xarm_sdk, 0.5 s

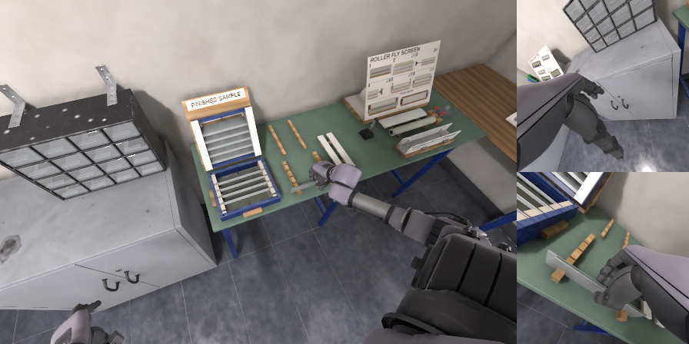R 346 -572 45, 0 0 -100, 89 -46 0, 19, tips 15 30 124, 22 64 126, 5 63 125, -11 40 66, -27 37 60. L 469 222 217, 0 0 -100, -100 0 0, 96, tips 15 12 123, 26 -105 124, 5 -106 125, -16 -106 122, -40 -102 103. Base. Head -48 58. Camera 206 -51 887, 35 -39 -85, -74 -67 0
right.set_servo_cartesian([346.2, -572.4, 45.1, -180.0, -0.2, 62.7])
right.set_gripper_position(165)
right.move_thumb(15.0, 30.0, 124.2)
right.move_index(21.9, 63.7, 125.6)
right.move_middle(5.0, 63.5, 125.1)
right.move_ring(-11.3, 39.8, 65.6)
right.move_little(-27.0, 37.5, 59.7)
left.set_servo_cartesian([469.3, 221.9, 217.1, -180.0, 0.0, -90.0])
left.set_gripper_position(850)
left.move_thumb(15.0, 12.0, 123.1)
left.move_index(25.9, -105.4, 124.4)
left.move_middle(5.0, -106.2, 125.3)
left.move_ring(-16.1, -106.4, 121.7)
left.move_little(-39.7, -102.0, 103.2)
base.move(0.0, 0.0, 0.0)
head.move(-48.0, 58.0)

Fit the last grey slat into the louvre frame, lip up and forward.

right.set_servo_cartesian([345.8, -574.2, 44.3, -187.0, -0.1, 64.7])
right.set_gripper_position(108)
right.move_thumb(15.0, 34.0, 124.2)
right.move_index(20.9, 57.8, 125.6)
right.move_middle(5.0, 58.5, 125.1)
right.move_ring(-11.4, 39.8, 65.2)
right.move_little(-27.3, 37.4, 59.8)
left.set_servo_cartesian([469.2, 221.6, 217.0, -180.0, 0.0, -90.0])
base.move(0.0, -0.1, 0.0)
head.move(-47.9, 58.0)
